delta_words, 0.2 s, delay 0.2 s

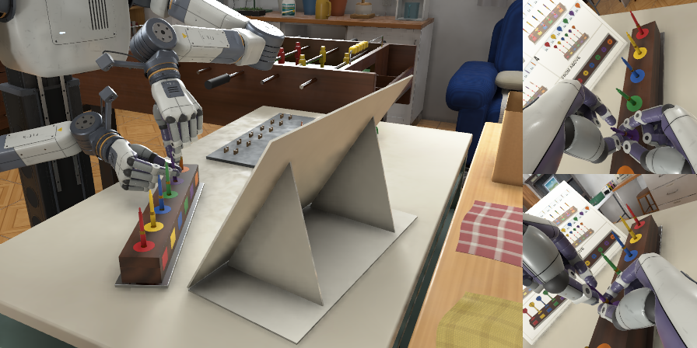R -172 375 886, 96 27 -4, -4 0 -100, 0, tips 16 39 125, 17 54 125, 6 45 63, -10 43 56, -22 42 51. L -169 339 885, 0 100 -1, -51 1 86, 5, tips 15 -33 124, 15 -61 125, 7 -43 75, -10 -40 66, -21 -39 59. Base. Camera 448, 0 40 92, 100 0 0

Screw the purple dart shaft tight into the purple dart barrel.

R left 2t500499500i500501500m500500500r500500500l501500501 L right 0 tipaway 0 open 1t500500500i500500501m500500500r500500500l500500500 B500500500
